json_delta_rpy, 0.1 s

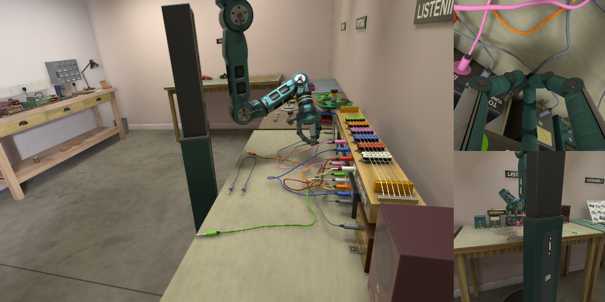R 348 -40 96, 15 -2 -99, 12 99 0, 7, tips 0 -17 153, 7 4 148, -8 5 150. Base. Camera -30 -1035 505, 3 92 -38, 99 -7 -10

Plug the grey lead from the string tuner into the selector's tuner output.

{"arm": {"position": {"x": 2.3, "y": -1.4, "z": -10.9}, "rotation": {"roll": -0.1, "pitch": 1.2, "yaw": -0.8}, "grip": 0.00}}
